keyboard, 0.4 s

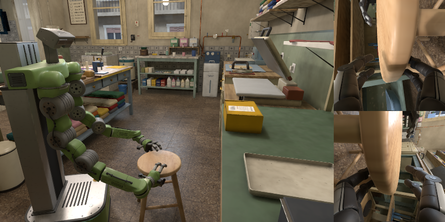R -33 782 1099, 41 24 88, 10 -97 22, 72, tips 18 -45 147, 18 44 147, -18 44 147, -18 -44 147. L -70 782 1321, 68 24 -69, -17 97 17, 72, tips 18 44 146, 18 -44 147, -18 -44 146, -18 44 147. Base. Camera 1218, 0 33 94, 100 0 0

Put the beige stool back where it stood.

R> a13 s29 L> a22 w22
